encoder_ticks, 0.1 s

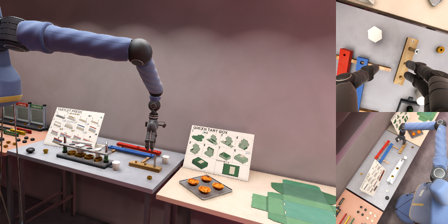R joints 75 83 -102 90 -62 -2 -85, 549 -777 932, 0 1 -100, -100 -4 0, 62, tips 0 -43 176, 15 42 178, -15 42 178. Torso joints 923. Base. Camera -900 -1172 1419, 96 20 -17, 22 -97 7
2898,2993,885,3071,1337,2027,1076,62,0,-43,176,15,42,178,-15,42,178,923,0,0,2048

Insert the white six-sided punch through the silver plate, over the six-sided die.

2863,2956,928,2968,1330,2054,998,63,0,-44,176,15,42,178,-15,42,178,927,0,0,2048
